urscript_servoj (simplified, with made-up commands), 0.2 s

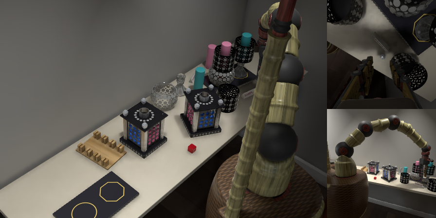R joints 40 44 19 61 -6 56 -90, 592 -497 902, -5 -7 -100, 81 -59 0, 42. Torso joints 222. Base. Camera -546 820 2056, 63 -42 -65, -52 -85 5
servoj([0.6949, 0.7694, 0.3327, 1.0570, -0.1000, 0.9690, -1.5767])
rq_move(174)
set_torso([0.222])
set_base([0.000, 0.000, 0.0000])

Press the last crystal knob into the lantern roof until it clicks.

servoj([0.7054, 0.8253, 0.3477, 1.0304, -0.1169, 0.9113, -1.5549])
